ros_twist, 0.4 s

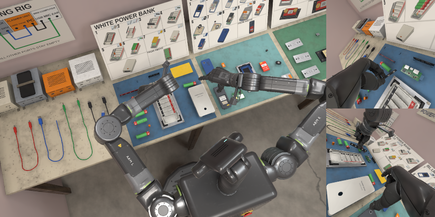R 485 -161 100, 20 17 -97, 74 62 26, 60, tips 15 -4 125, 15 98 126, 6 44 74, -10 40 66, -21 39 60. L 538 117 61, -2 -7 -100, -42 -90 7, 0, tips 15 -42 124, 24 -54 125, 6 -54 125, -10 -43 56, -22 -41 51. Base. Camera 55 209 1279, 32 -10 -94, -34 -94 -1

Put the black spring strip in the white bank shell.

right_twist: {linear: {x: 0.000, y: -0.001, z: 0.000}, angular: {x: 0.00, y: 0.00, z: 0.00}}
right_gripper: {position: 0.060}
right_thumb: {thumb_x: 0.000, thumb_y: 0.000, thumb_z: 0.000}
right_index: {index_x: 0.000, index_y: 0.000, index_z: 0.000}
right_middle: {middle_x: 0.000, middle_y: 0.000, middle_z: 0.000}
right_ring: {ring_x: 0.000, ring_y: 0.000, ring_z: 0.000}
right_little: {little_x: 0.000, little_y: 0.000, little_z: 0.000}
left_twist: {linear: {x: -0.092, y: -0.056, z: -0.015}, angular: {x: -0.06, y: 0.03, z: 0.83}}
left_gripper: {position: 0.000}
left_thumb: {thumb_x: 0.000, thumb_y: 0.000, thumb_z: 0.000}
left_index: {index_x: 0.000, index_y: 0.000, index_z: 0.000}
left_middle: {middle_x: 0.000, middle_y: 0.000, middle_z: 0.000}
left_ring: {ring_x: 0.000, ring_y: 0.000, ring_z: 0.000}
left_little: {little_x: 0.000, little_y: 0.000, little_z: 0.000}
cmd_vel: {linear: {x: 0.000, y: 0.000}, angular: {z: 0.000}}
